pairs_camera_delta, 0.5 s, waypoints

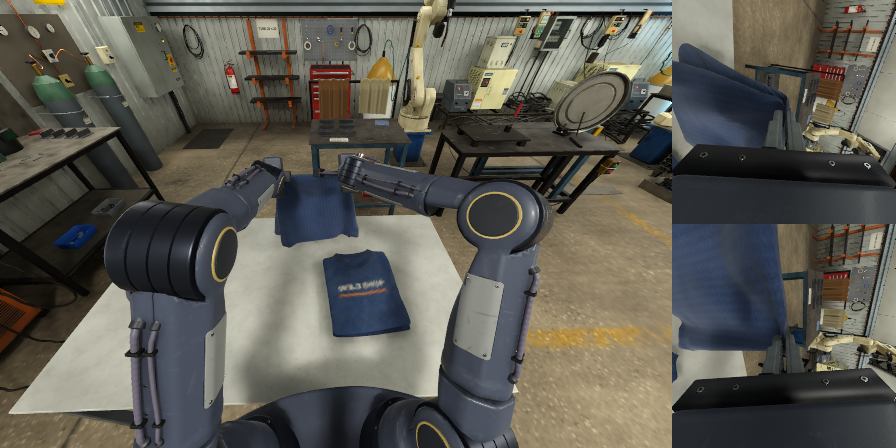R 25 -170 752, -9 -23 97, -6 -97 -23, 5. L -184 -154 737, -9 -22 97, -5 -97 -23, 4. Base. Camera 1608, 0 -73 -68

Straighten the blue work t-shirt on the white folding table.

R: position x=-1 y=+0 z=+0 rotation rx=-0.1 ry=+0.0 rz=-0.1 grip=-3 | L: position x=-1 y=+0 z=+0 rotation rx=+0.1 ry=+0.0 rz=+0.0 grip=-3 | base forward=+52 left=+145 turn_left=-1.3
